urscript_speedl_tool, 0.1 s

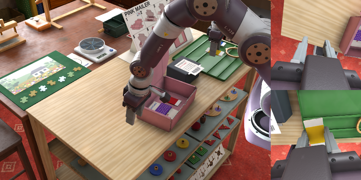R 369 777 1252, 1 100 1, 54 -2 84, 39. L -6 725 757, -11 99 7, 55 0 84, 40. Base. Camera 1689, 0 63 78, 100 0 0

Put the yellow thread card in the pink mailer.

speedl(in_tool([0.079, -0.263, -0.009, 0.00, 0.03, -0.01]), a=5) # right
rq_move(163) # right
speedl(in_tool([0.000, 0.000, 0.000, 0.00, 0.00, 0.00]), a=5) # left
rq_move(146) # left
set_base([0.000, 0.000, 0.00])
